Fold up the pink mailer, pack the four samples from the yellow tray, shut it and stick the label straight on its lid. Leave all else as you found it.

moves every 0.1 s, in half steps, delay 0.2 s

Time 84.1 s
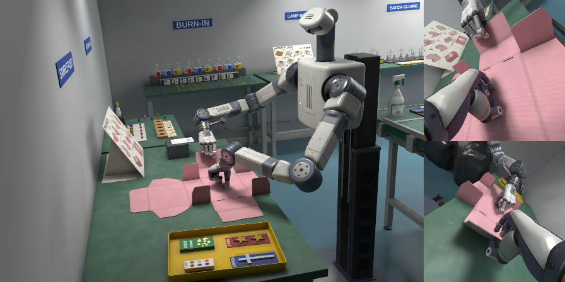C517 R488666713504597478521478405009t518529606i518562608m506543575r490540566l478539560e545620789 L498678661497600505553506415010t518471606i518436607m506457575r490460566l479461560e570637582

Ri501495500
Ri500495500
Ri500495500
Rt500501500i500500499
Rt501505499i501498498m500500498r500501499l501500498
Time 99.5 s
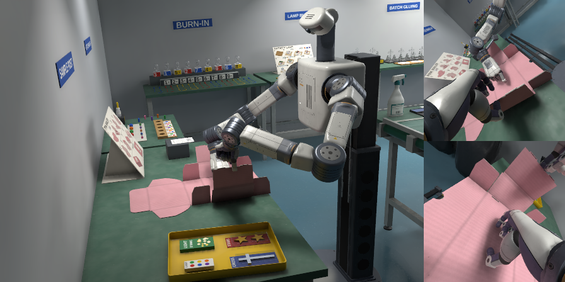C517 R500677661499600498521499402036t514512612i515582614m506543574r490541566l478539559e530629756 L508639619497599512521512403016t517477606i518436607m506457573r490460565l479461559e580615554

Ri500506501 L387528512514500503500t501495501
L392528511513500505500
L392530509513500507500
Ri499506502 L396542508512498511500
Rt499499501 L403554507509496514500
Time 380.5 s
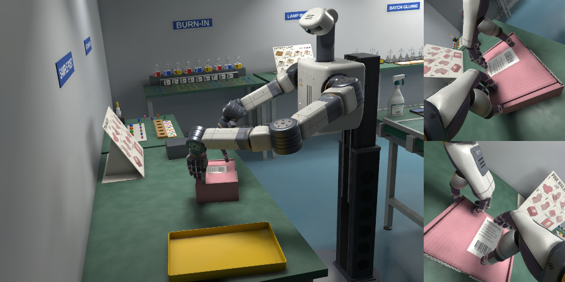C517 R491646657505600500400505495090t515495624i521599625m504600625r487599621l473598606e518616739 L479653630500600500513500401040t515481624i521427625m504426625r487431622l473429609e551597570

R516450593498476510500 L524428442500504500500t500512499i500488499l500485497e529466459
R514468603498474510500 L530434433504490501500r500492499e546468444
R511480608498472508500 L532448433506476501500e562474435
R511486608498472508500 L532462441508468502500e568484438
R511486608498472508500 L531472449505466503500e568488444
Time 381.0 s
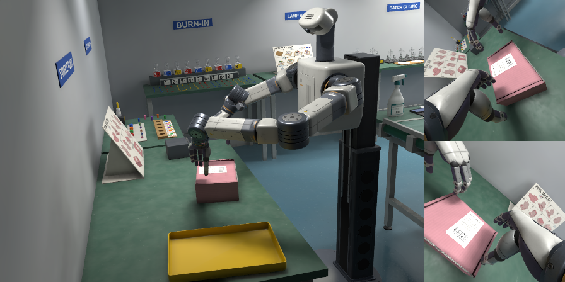C517 R494633677495600498402495479090t515495624i521599625m504600625r487599621l473598606e520611760 L484639619499600501514501401080t515500624i521406625m504406625r487406622l472406607e556590562

R511484608496472507500 L527478455505464503500e567492452
R511484608496474507500 L527482458506464501500e568492457
R509484610498472508500 L527484456508462502500e569488459
R507488585499478506500 L527484458507464504500
R503492547 L527484456507464504500
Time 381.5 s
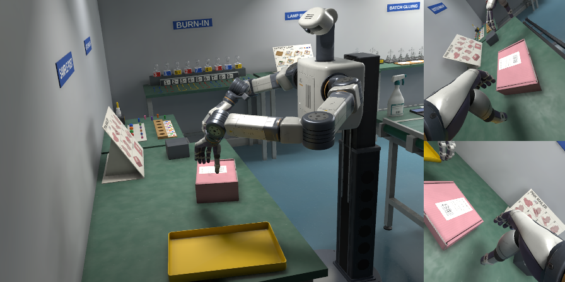C517 R497629703489599494411488457090t515495624i521599625m504600625r487599621l473598606e539601794 L490632608496600506543507410080t515501624i521406625m504405625r487406622l473406607e572587549

L527484458506464501500
R498502500 L525486456506462501500
R498502500500500500500 L519488467506470501500
L512492482
hold
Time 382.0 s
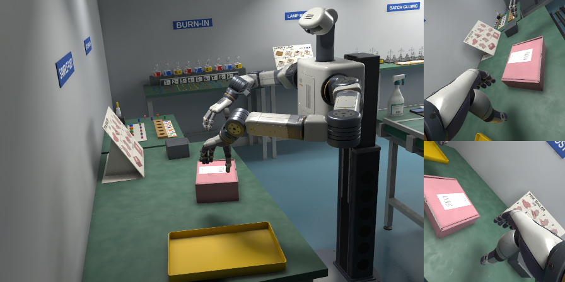C517 R497628711488599493414486450090t515495624i521599625m504600625r487599621l473598606e552593805 L497628597491599509568513428080t515501624i521406625m504405625r487406622l473406607e588584541

hold
hold
hold
hold
hold
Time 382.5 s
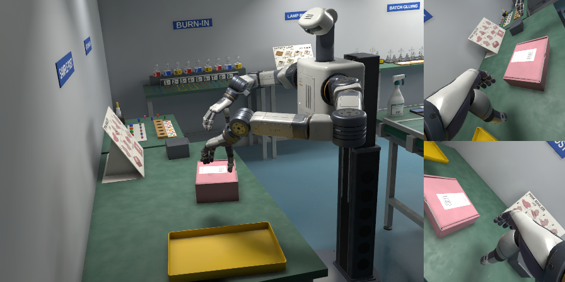C517 R497628711488599493415486450090t515495624i521599625m504600625r487599621l473598606e553593805 L497628596491599510571514430080t515501624i521406625m504405625r487406622l473406607e592584540

R502500500
hold
hold
hold
hold
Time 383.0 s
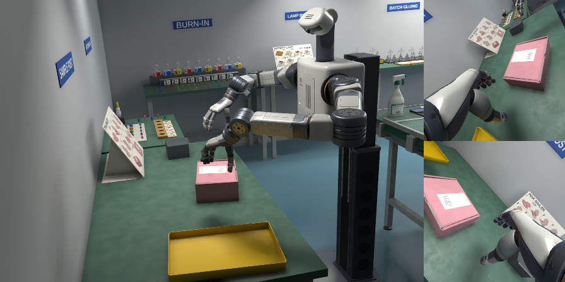C517 R498628711488599493415486450090t515495624i521599625m504600625r487599621l473598606e553593805 L498628596491599510570514430080t515501624i521406625m504405625r487406622l473406607e592584540

hold
hold
hold
hold
hold
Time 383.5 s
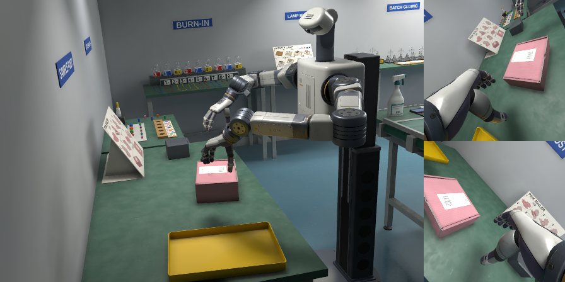C517 R498628711488599493415486450090t515495624i521599625m504600625r487599621l473598606e553593805 L498628596491599510570514430080t515501624i521406625m504405625r487406622l473406607e592584540

done
